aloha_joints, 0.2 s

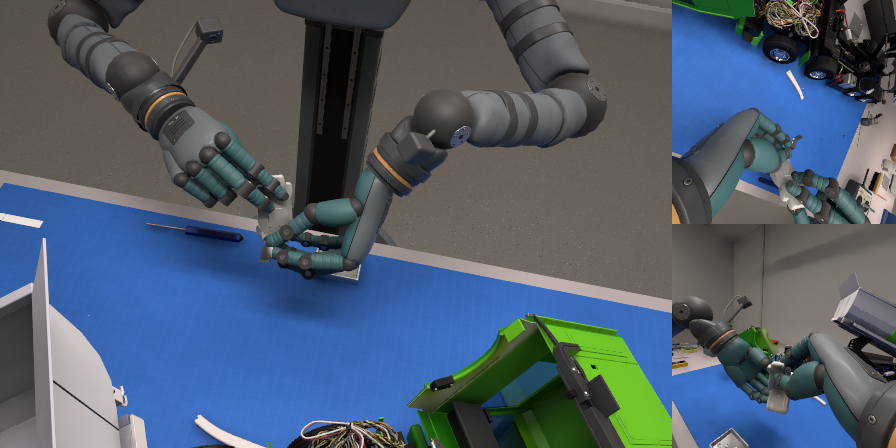R joints 39 40 -39 108 -108 25 -160, 509 -1 159, 23 81 -54, 74 21 63, 0, tips 18 39 123, 25 54 127, 6 53 124, -10 43 56, -22 41 51. L joints 61 37 -51 97 69 -65 123, 544 16 123, 15 -94 -31, -59 -33 74, 0, tips 15 -44 123, 22 -53 126, 2 -55 125, -13 -55 125, -28 -48 109. Torso joints 677. Camera 1037 115 747, -65 -5 -76, -18 98 9
[1.064, 0.638, -0.897, 1.696, 1.197, -1.131, 2.150, 0.00, 0.015, -0.044, 0.123, 0.022, -0.053, 0.126, 0.002, -0.055, 0.125, -0.013, -0.055, 0.125, -0.028, -0.048, 0.109, 0.688, 0.690, -0.676, 1.887, -1.889, 0.429, -2.795, 0.00, 0.018, 0.039, 0.123, 0.025, 0.054, 0.127, 0.006, 0.053, 0.124, -0.010, 0.043, 0.056, -0.022, 0.041, 0.051, 0.677]

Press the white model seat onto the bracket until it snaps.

[1.030, 0.659, -0.906, 1.781, 1.067, -1.084, 2.237, 0.00, 0.022, -0.086, 0.092, 0.018, -0.025, 0.110, 0.005, -0.040, 0.117, -0.011, -0.042, 0.118, -0.027, -0.048, 0.109, 0.697, 0.692, -0.678, 1.886, -1.897, 0.460, -2.755, 0.00, 0.022, 0.083, 0.093, 0.015, 0.025, 0.111, 0.005, 0.032, 0.111, -0.010, 0.043, 0.056, -0.022, 0.041, 0.051, 0.677]
